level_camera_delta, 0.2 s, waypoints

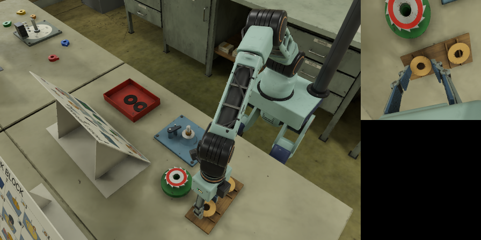R 83 786 367, -1 100 -1, 68 1 73, 59. Base. Camera 835, 0 74 67, 100 0 0

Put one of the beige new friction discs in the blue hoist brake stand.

R500471502500500500495 B500500500
